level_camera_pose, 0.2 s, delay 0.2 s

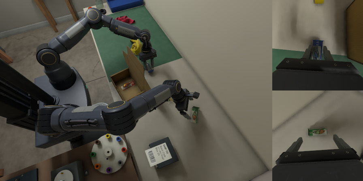R 274 732 275, 59 79 -18, -29 0 -96, 109. L 61 772 604, 14 91 -38, -92 -2 -38, 38. Base. Camera 820, -4 88 48, 100 4 0
R568683319559579482471500404109 L515693401514591462408498462038 B500500500

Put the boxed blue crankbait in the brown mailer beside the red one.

L500680413517594469422493437036
